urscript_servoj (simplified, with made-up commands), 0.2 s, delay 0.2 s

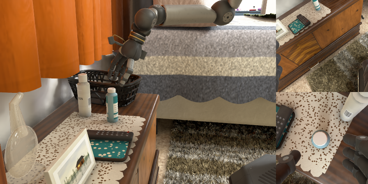R joints 5 22 16 84 -43 -60 133, 566 -463 163, 44 -11 -89, -23 -97 0, 67, tips 0 -44 145, 23 41 146, 0 41 146, -23 41 146. L joints -18 37 -15 123 -47 -15 90, 364 62 254, 34 -77 -54, -92 -17 -35, 126, tips 0 76 145, 23 -74 147, 0 -74 147, -23 -74 147. Torso joints 695. Camera 1036 353 414, -54 -79 -31, -83 56 0
right: servoj([0.0809, 0.3897, 0.2806, 1.4704, -0.7537, -1.0436, 2.3270])
right: rq_move(119)
right: set_thumb([0.000, -0.044, 0.145])
right: set_index([0.023, 0.041, 0.146])
right: set_middle([0.000, 0.041, 0.146])
right: set_ring([-0.023, 0.041, 0.146])
left: servoj([-0.3217, 0.6457, -0.2606, 2.1385, -0.8128, -0.2656, 1.5646])
left: rq_move(0)
left: set_thumb([0.000, 0.076, 0.145])
left: set_index([0.023, -0.074, 0.147])
left: set_middle([0.000, -0.074, 0.147])
left: set_ring([-0.023, -0.074, 0.147])
set_torso([0.695])

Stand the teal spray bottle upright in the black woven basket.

right: servoj([0.1499, 0.4144, 0.1353, 1.2405, -0.5398, -0.8915, 2.2049])
right: rq_move(145)
right: set_thumb([0.000, -0.038, 0.145])
right: set_index([0.023, 0.035, 0.146])
right: set_middle([0.000, 0.035, 0.146])
right: set_ring([-0.023, 0.035, 0.146])
